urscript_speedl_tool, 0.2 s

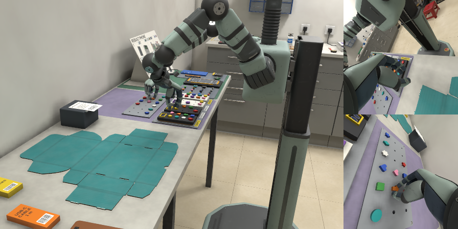R -78 545 1641, 0 100 0, -76 0 -65, 5, tips 13 26 104, 13 51 105, 5 36 61, -8 34 53. L 21 442 1235, 1 100 0, -73 0 -68, 21, tips 12 -23 105, 20 -56 105, 5 -56 106, -8 -34 55. Base. Camera 557, 1 36 93, 100 -4 0

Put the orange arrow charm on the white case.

speedl(in_tool([0.000, 0.001, -0.018, 0.01, 0.01, 0.00]), a=5) # right
rq_move(255) # right
set_thumb([-0.004, -0.009, 0.003]) # right
set_index([0.000, 0.000, 0.000]) # right
set_middle([0.000, 0.001, -0.008]) # right
set_ring([0.000, 0.000, 0.000]) # right
speedl(in_tool([0.000, 0.000, 0.000, 0.00, 0.00, 0.00]), a=5) # left
rq_move(188) # left
set_thumb([0.000, 0.000, 0.000]) # left
set_index([0.000, 0.000, 0.000]) # left
set_middle([0.000, 0.000, 0.000]) # left
set_ring([0.000, 0.000, 0.000]) # left
set_base([0.000, 0.000, 0.00])
